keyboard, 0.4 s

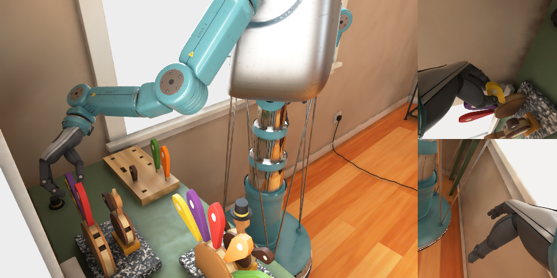R 296 644 1246, 0 100 0, -100 0 5, 96, tips 15 -12 123, 21 106 124, 4 106 125. L -333 434 535, 39 73 -56, 78 5 62, 26, tips 16 -25 125, 21 -66 126, 4 -66 126. Base. Camera 1336, -1 50 86, 100 2 0

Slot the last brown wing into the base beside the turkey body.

L> d10 r68 w34 k2 l1 z6 thumb 0 -1 0
